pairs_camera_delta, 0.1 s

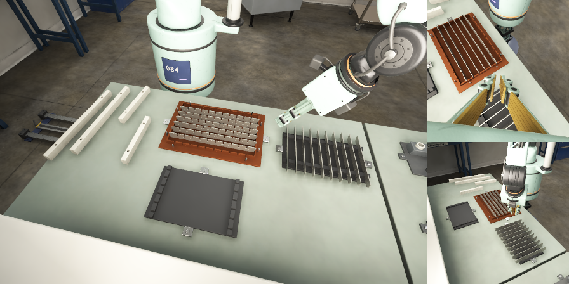R 226 -74 678, -30 28 91, 79 -46 40, 13. Camera 581, 3 -61 -79

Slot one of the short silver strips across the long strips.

position x=+46 y=+18 z=-10 rotation rx=-0.5 ry=+6.7 rz=+6.8
